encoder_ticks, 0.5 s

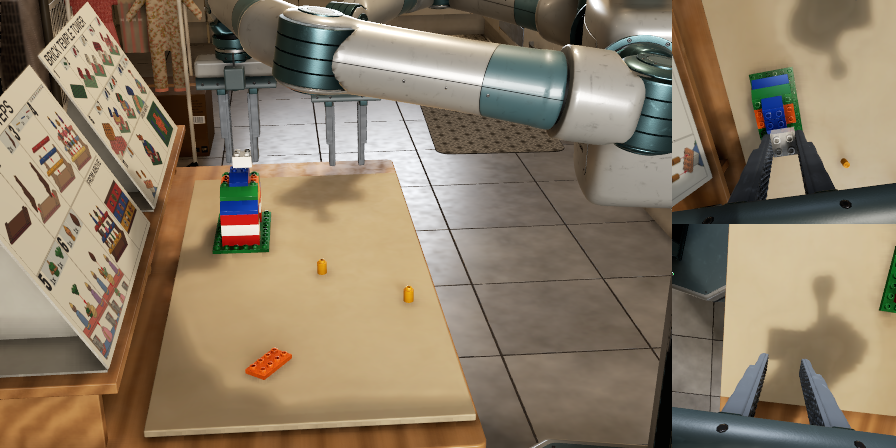R joints 94 49 -97 117 91 -86 -33, 534 -245 85, 0 0 -100, 98 19 0, 43. L joints 100 9 -94 72 -80 91 -18, 677 -15 171, -1 0 -100, -99 -16 1, 30. Torso joints 636. Base. Camera 289 1445 711, 14 -90 -41, -99 -15 -2
3123,2608,949,3385,3084,1072,1676,43,3184,2145,981,2864,1141,3084,1844,30,636,0,0,2048

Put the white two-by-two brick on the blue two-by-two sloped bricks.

3120,2608,948,3385,3081,1073,1677,43,3176,2099,981,2798,1133,3077,1835,15,636,0,0,2048
